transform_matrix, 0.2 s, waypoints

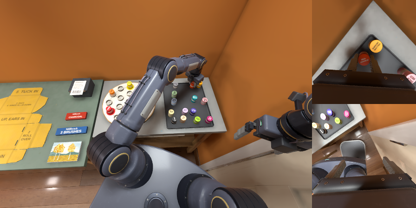R 261 -229 313, 0 0 -100, 0 -100 0, 110. L 682 12 37, 18 -10 -98, -48 -88 0, 32. Base. Head 22 58. Camera 37 25 729, 49 20 -85, 38 -93 0
right matrix: 1.000 0.000 -0.002 0.261 0.000 -1.000 0.002 -0.229 -0.002 -0.002 -1.000 0.313; gripper: 0.110
left matrix: 0.857 -0.482 0.181 0.682 -0.471 -0.876 -0.101 0.012 0.207 0.001 -0.978 0.037; gripper: 0.032
base: 0.000 0.000 0.000
head: 0.386 1.015

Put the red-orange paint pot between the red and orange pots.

right matrix: 1.000 0.000 -0.001 0.261 0.000 -1.000 0.001 -0.229 -0.001 -0.001 -1.000 0.313
left matrix: 0.857 -0.482 0.182 0.681 -0.472 -0.876 -0.101 0.012 0.208 0.001 -0.978 0.035; gripper: 0.021
head: 0.385 1.014
